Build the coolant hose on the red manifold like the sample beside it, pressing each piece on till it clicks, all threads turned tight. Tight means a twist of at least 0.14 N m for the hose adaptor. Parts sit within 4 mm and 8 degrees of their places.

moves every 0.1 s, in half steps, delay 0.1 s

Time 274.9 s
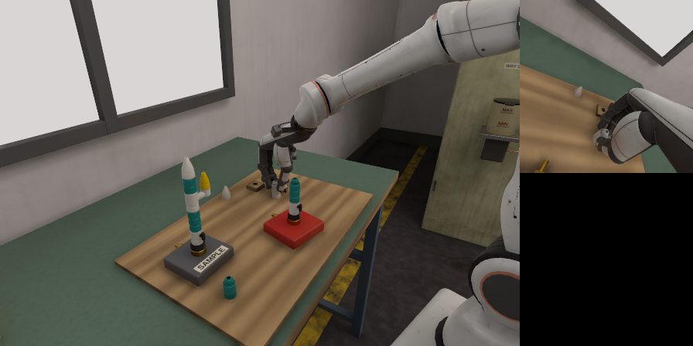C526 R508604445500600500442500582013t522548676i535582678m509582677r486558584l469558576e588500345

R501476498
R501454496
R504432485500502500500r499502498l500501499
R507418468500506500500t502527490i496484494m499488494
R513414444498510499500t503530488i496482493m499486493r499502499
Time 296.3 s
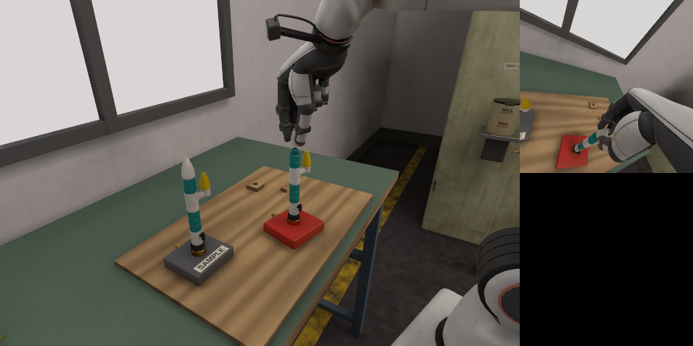C526 R516553403500600500471500596010t521551675i534582678m509582677r486560579l469559572e619504321

hold
hold
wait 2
R499500502
hold
hold
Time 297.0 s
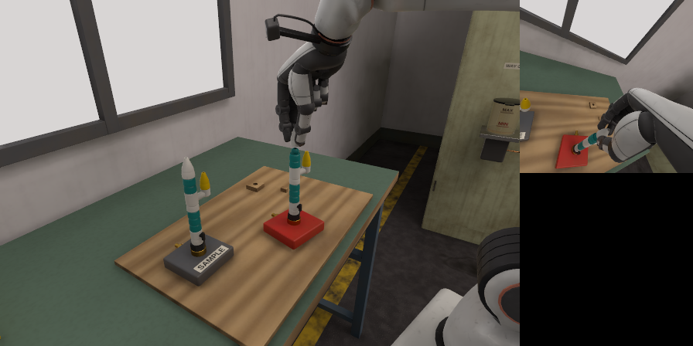C526 R516554404500600500471500596010t521551675i534582678m509582677r486561580l469559572e619504321

hold
R501506498508500503500
R501514496513500505500
R502518497510500503500
R501518498
R502520501
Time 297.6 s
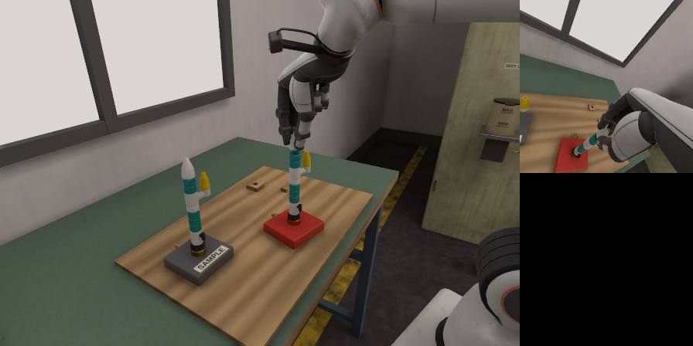C526 R516557403498600507471493595010t521551675i534582678m509582677r486561580l469559572e623505321

R503526500
R503530500
R503534500t504532487i496482493
R502534501
R500540500
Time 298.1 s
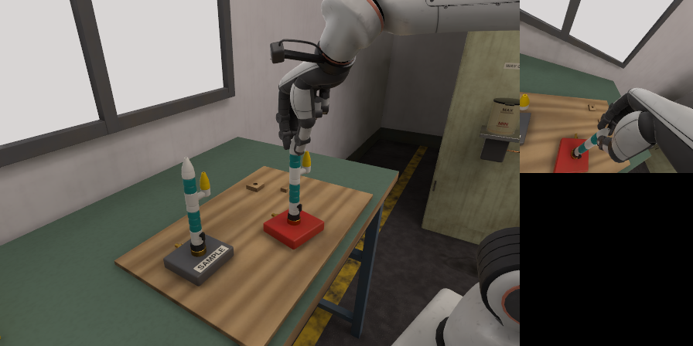C526 R516558403497600508471491595009t521551675i534582678m508582677r486561580l469559572e624505320

hold
hold
R502528501
R502514501
R502506501
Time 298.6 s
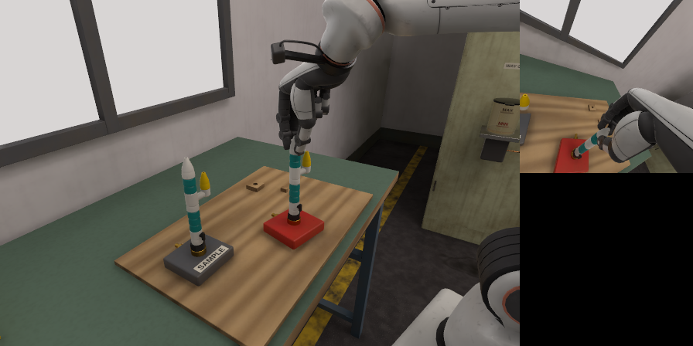C526 R516558403497600508471491595009t521551675i534582678m508582677r486561580l469559572e623506320

R502502501
R500500500
hold
hold
R502502501t503525491i497486495m500487494
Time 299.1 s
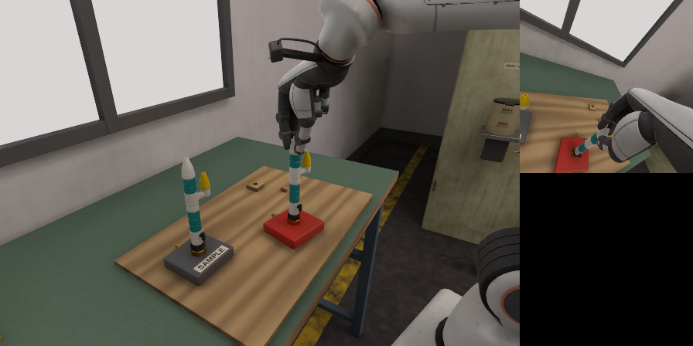C526 R516558403498600507471493595010t521551675i534582678m509582677r486561580l469559572e623505320

Rt501508497i499495498m500496498
Rt500499500i500501500m500501500
Rt500499500i500501500
Rt500499500i500502500m500502500
Rt500498500i500502500m500503500
Rt500494500i499507500m500507500r500499502l500499502
Rt500489500i499511499m500511500r500500505
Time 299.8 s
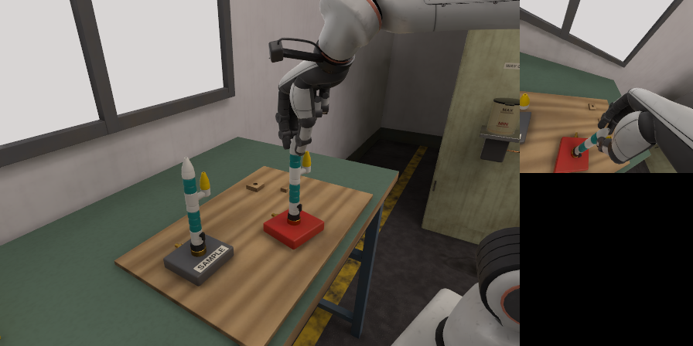C526 R516558403498600507471493595017t521548675i534586678m508586677r486561580l469559572e623505320

Rt501492501i500508500m500507501r500499506l501497507
Rt501498501i500502500m500502501r500499504l501498504
R503484502t500496501i500504500m500504500r500495506l502497505
R508464506t500495501m500505500r500497505l501498504
R524452524497500500500t500495500r500499506
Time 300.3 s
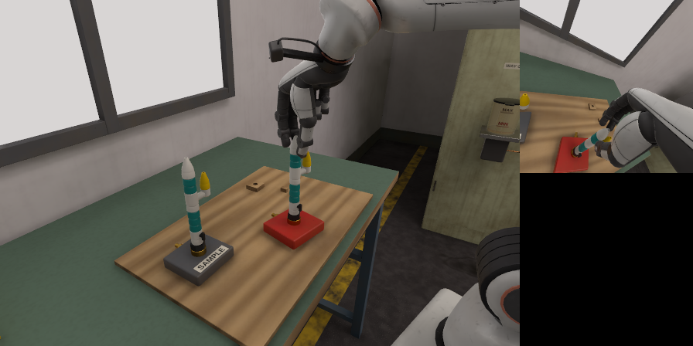C526 R517556404498600507471493595036t521538677i534596678m509595678r486557588l470555579e623505320

R545452546496500499500r500500503l500500502
R565462563494500498500r500500503l500501502
R576472572492500497500
R573480570494500498500l501501502
R562486561497500498500
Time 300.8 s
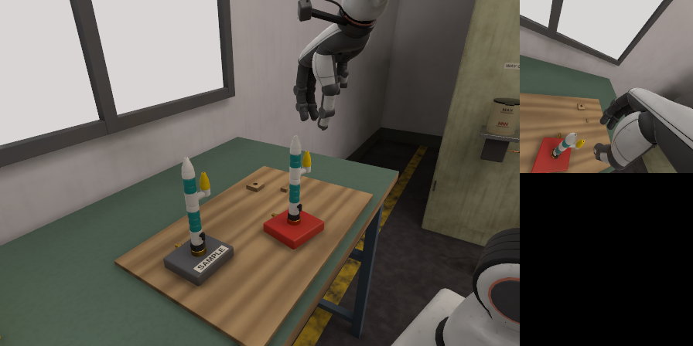C526 R532546418499600501470499595043t521534676i534598678m509599678r486557594l470555583e614504313

R547492547
R535494533501502498500
R521496519
hold
hold
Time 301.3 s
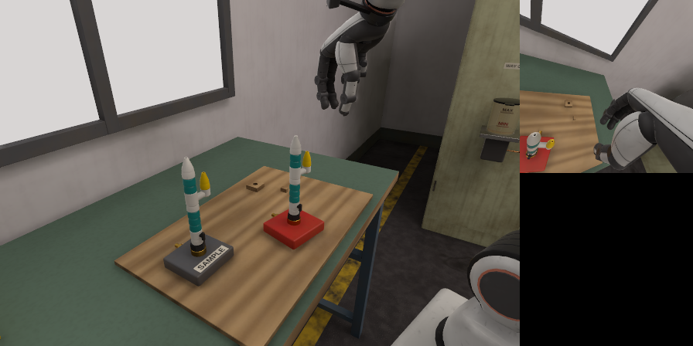C526 R542544428500600500471500596043t521534676i534598678m509599678r486557594l470555584e609504312

hold
hold
hold
hold
hold
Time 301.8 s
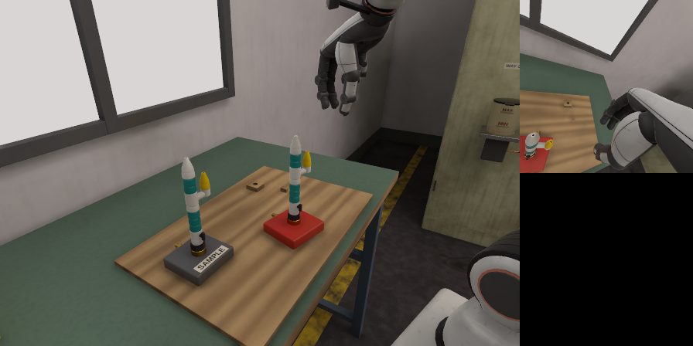C526 R542544428500600500471500596043t521534676i534598678m509599678r486557594l470555584e609504312

hold
hold
hold
hold
hold
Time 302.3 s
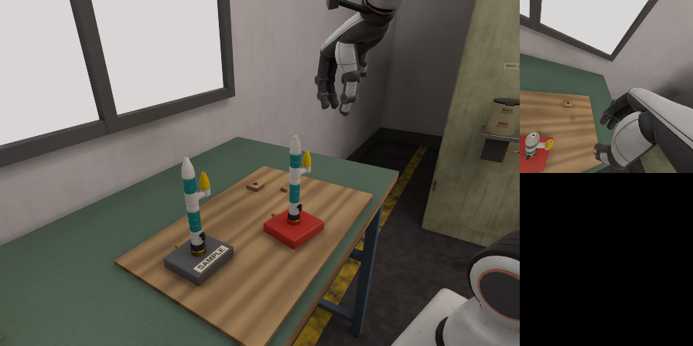C526 R542544428500600500471500596043t521534676i534598678m509599678r486557594l470555584e609504312

done
